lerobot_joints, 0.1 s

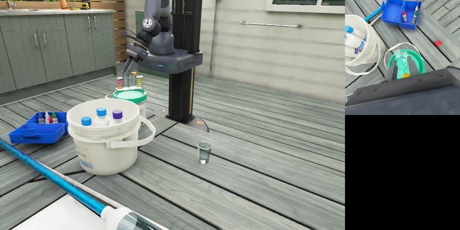R joints -31 37 115 -77 28 -57, 456 117 244, 51 -22 -83, -38 -92 1, 29. Torso joints 374. Camera 1178 876 527, -74 -52 -43, -58 81 2
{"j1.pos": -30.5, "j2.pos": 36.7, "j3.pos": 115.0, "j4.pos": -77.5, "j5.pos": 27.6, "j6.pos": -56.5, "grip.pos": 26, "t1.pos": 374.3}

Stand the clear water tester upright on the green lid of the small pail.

{"j1.pos": -30.9, "j2.pos": 37.2, "j3.pos": 115.0, "j4.pos": -78.1, "j5.pos": 27.5, "j6.pos": -55.6, "grip.pos": 19, "t1.pos": 374.4}
